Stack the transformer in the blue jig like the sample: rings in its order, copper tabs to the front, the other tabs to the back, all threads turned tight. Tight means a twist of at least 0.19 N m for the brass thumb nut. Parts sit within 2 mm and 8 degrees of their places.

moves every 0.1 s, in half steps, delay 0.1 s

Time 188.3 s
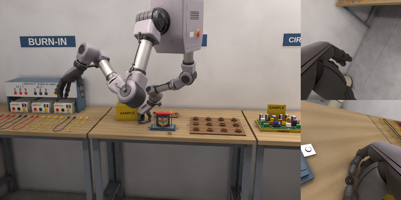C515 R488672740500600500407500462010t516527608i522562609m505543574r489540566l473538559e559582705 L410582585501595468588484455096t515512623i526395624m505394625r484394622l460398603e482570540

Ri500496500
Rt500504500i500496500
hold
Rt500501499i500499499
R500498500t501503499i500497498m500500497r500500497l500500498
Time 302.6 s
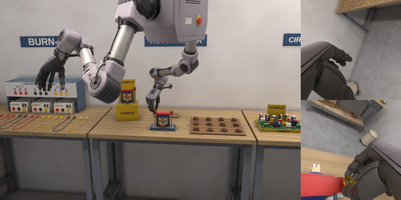C515 R506640716500600500436500423015t514531624i522561625m505560625r488543556l472540550e557559675 L397566560496595468579484442096t515512623i526395624m505394625r484394622l460398603e461554504

R499500498500538500500
R499500498501538502500
R499500498501540502500
R499500498500540500500
R499500498500538500500
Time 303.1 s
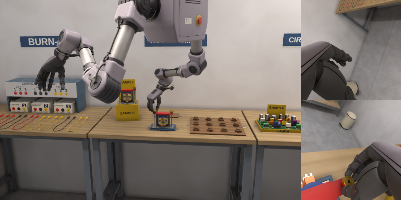C515 R506640716500600500413500451015t513531624i522561625m505560625r488543556l472540550e568560670 L397566560496595468579484442096t515512623i526395624m505394625r484394622l460398603e461554504

R499500498501538502500
R499500498501538502500
R499500498500528500500t509534485
R497500499500518500500
R497500499503514501500
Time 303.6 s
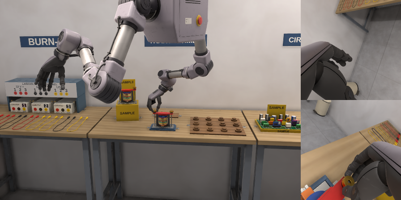C515 R506640716500600499402500481015t513531624i522561625m505560625r488543556l472540550e575561664 L397566560496595468579484442096t515512623i526395624m505394625r484394622l460398603e461554504

R499500498503512501500
R499500498500512500500
R499500498500514500500
R499500498500524500500
R497500499500534500500
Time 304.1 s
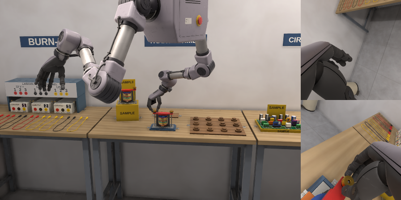C515 R506640716500600500400500494015t515531624i522562625m505560625r488543556l472540550e577562662 L397566560496595468579484442096t515512623i526395624m505394625r484394622l460398603e461554504

R497500499502538499500
R497500499502536499500
R497500499501528502500
R497500499501518502500
R496500498502508499500
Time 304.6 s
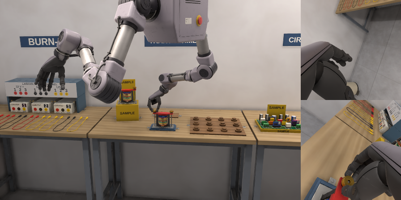C515 R506640716500600500403500525015t515530624i522562625m505560625r488543556l472540550e579564654 L397566560496595468579484442096t515512623i526395624m505394625r484394622l460398603e461554504

hold
hold
R497500499500502500500
R497500499500510500500
R497500499502520499500
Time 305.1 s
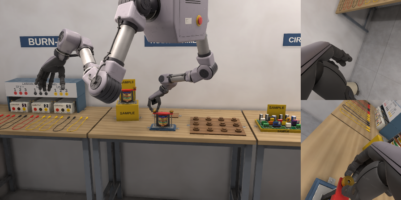C515 R506640716500600500404500529015t514530624i522562625m505560625r488543556l472540550e579564653 L397566560496595468579484442096t515512623i526395624m505394625r484394622l460398603e461554504

R497500499502528499500
R497500499500534500500
R497500499501536502500
R497500499503536501500
R497500499502536499500
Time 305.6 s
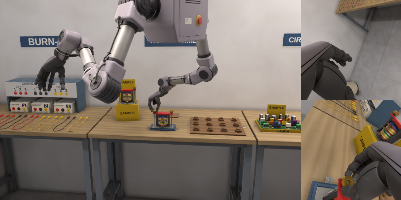C515 R506640716500600499413500550015t514530624i522562625m505560625r488543556l472540550e577566647 L397566560496595468579484442096t515512623i526395624m505394625r484394622l460398603e461554504

R496500501502538499500
R496500501502536499500
R496500501502536499500
R496500501500536500500
R496500501500536500500
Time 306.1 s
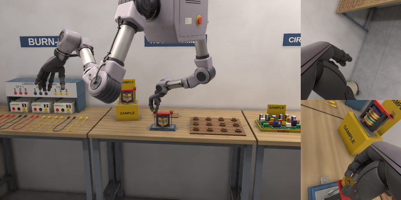C515 R506640716500600500438500578015t514530624i522561625m505560625r488543556l472540550e573567640 L397566560496595468579484442096t515512623i526395624m505394625r484394622l460398603e461554504

R496500501502538499500
R496500501502538499500
R496500501502536499500
R496500501502536499500t510534485m500485493
R496500501502538499500
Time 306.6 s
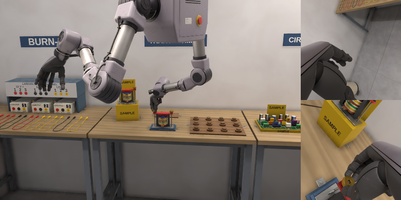C515 R506640716500600500467500594015t514531624i522561625m505560625r488543556l472540550e567569635 L397566560496595468579484442096t515512623i526395624m505394625r484394622l460398603e461554504

R497500502500538500500
R497500502500536500500
R497500502501534497500
R500500500501528497500t501529488i499487495m500485493
R500500500499518498500t501532486i499486494m500483492
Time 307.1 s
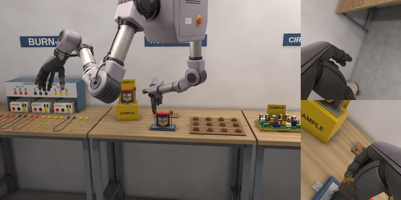C515 R505640716500600500501500600013t521532624i522559625m505561625r488543556l472540550e560569634 L397566560496595468579484442096t515512623i526395624m505394625r484394622l460398603e461554504

hold
R503500501500504500500
hold
hold
R503500501499510498500t502532485m500482491
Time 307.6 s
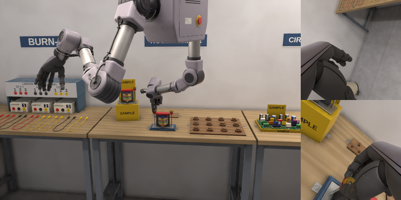C515 R505640716500600500509500600013t518532624i522559625m505562626r488543556l472540550e558569634 L397566560496595468579484442096t515512623i526395624m505394625r484394622l460398603e461554504

R503500501499520498500
R503500501502522499500
R504500499502522499500
R504500499500522500500
R504500499499522498500
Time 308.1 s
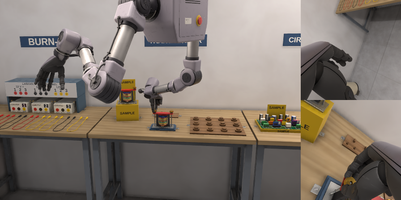C515 R505640716500600501523499597014t516532624i521559624m505563626r488543556l472540550e554570635 L397566560496595468579484442096t515512623i526395624m505394625r484394622l460398603e461554504

R504500499499518498500
R504500499500516500500t504532486i499488495m500480490
hold
hold
hold
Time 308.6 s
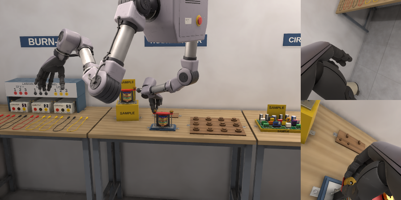C515 R505640717500600501537500593014t514532624i521558624m505563626r488543556l472540550e550569636 L397566560496595468579484442096t515512623i526395624m505394625r484394622l460398603e461554504

R506500498499510498500
R506500498499520498500
R506500498499520498500
R506500498499516498500
R506500498499510498500
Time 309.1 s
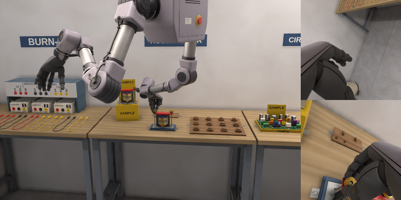C515 R505640717500600500546500589014t514532624i521558624m505564626r488543556l472540550e548569637 L397566560496595468579484442096t515512623i526395624m505394625r484394622l460398603e461554504

hold
R506500498500502500500
Rt506532486i499489496m500478489
hold
R506500498499504498500
R506500498499512498500
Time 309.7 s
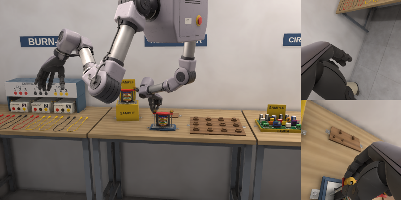C515 R505640717500600501550500587014t514532624i521558624m505564626r488543556l472540550e547569638 L397566560496595468579484442096t515512623i526395624m505394625r484394622l460398603e461554504

R506500498499520498500
R508502495499522498500
R510502493499518498500t499525488i500493497m500477488
R510502493499512498500
hold
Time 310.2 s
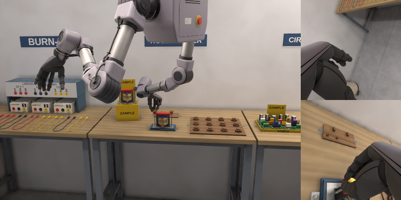C515 R504640717500600501562499579007t519537623i521554623m505563626r488543556l472540550e543569640 L397566560496595468579484442096t515512623i526395624m505394625r484394622l460398603e461554504

hold
R509502492497510499500t499526488i500495498m500476487
R509502492497520499500
R510502493499520498500
R509502492498518497500
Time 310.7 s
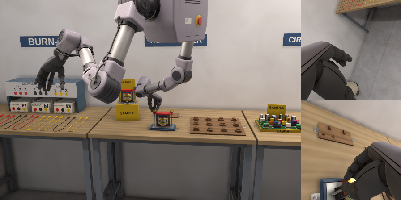C515 R504640718499600501568500573008t517536623i521554623m505564626r488543556l472540550e542568641 L397566560496595468579484442096t515512623i526395624m505394625r484394622l460398603e461554504

R511502491498518497500t499526488i500498499
R509504492497516499500t501524488i499491496m500485493
Rt503518491m500494498
hold
Rt502516492i499487495m500493497
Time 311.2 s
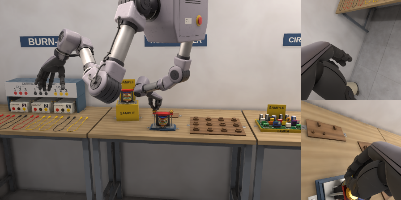C515 R506640717500600501577500563000t516548619i521556624m505550620r488543556l472540550e539568643 L397566560496595468579484441096t515512623i526395624m505394625r484394622l460398603e461554504

Rt502514494i499487496m500493498
Rt502512494i499488496m500494498
Rt501511495i499489496m500494498
R499500498500500500500t501509497i499490497m500495499
hold
R499502496t501510496
Rt501511495i499489496m500493497
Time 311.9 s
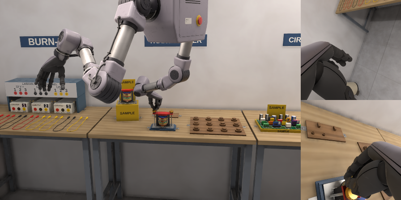C515 R506639718500600501578499563000t516547621i521555625m505550623r488543556l472540550e539567644 L397566560496595468579484442096t515512623i526395624m505394625r484394622l460398603e461554504

hold
Rt501510495m500494497
Rt500503499i499493498m500497499
R499504496t499500500i500495498m500499500
Rt499498501i500496499m500500501l500500501
R499506498t499497501i500497499m500501501r500500501
Rt499496501r500499503l500499502
R501506497t499495501i500498499m500501500r500499504l500499503
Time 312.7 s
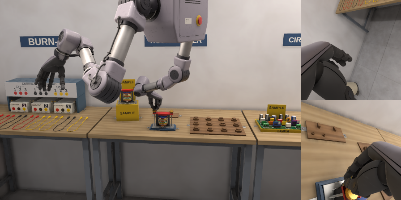C515 R506639719500600501578499563000t517546622i521556626m505551624r488543556l472540551e539567644 L397566560496595468579484442096t515512623i526395624m505394625r484394622l460398603e461554504

R501506497m500501500r500499504l500499504
R500506500t498495502r500499503l500499503
R500506500t498494502r500499503l500499503
R499504498
R501504497i500499500m500503501r500499502l500500502
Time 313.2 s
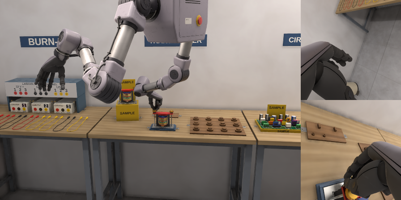C515 R506640720500600501578499563000t517545622i521556625m505552624r489541562l473538556e539567645 L397566560496595468579484442096t515512623i526395624m505394625r484394622l460398603e461554504

R501504497t498494502
R500504500t498493502i500499500r500500503l500500503
R499504498t497492502i500500499r500500503
R501504497t496490503m500501500
R499504496t496490503
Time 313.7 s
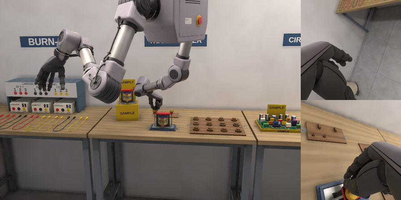C515 R506640721500600501578499563000t517544622i521556625m505555625r489540566l473538560e539567646 L397566560496595468579484442096t515512623i526395624m505394625r484394622l460398603e461554504

R499504496t496489503
R499506496t496489503
R501502497t495489502
R501498497
R499492496t495491501
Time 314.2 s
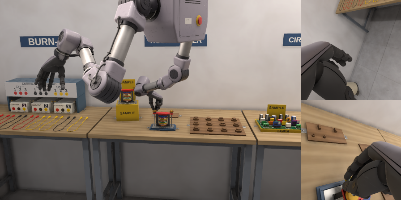C515 R507640722500600501578499563002t516539625i521556625m505556625r489540566l473538560e539567647 L397566560496595468579484442096t515512623i526395624m505394625r484394622l460398603e461554504

R498484494t495492501
R500484493
R501486490
R502490492t496499500
Rt501504499
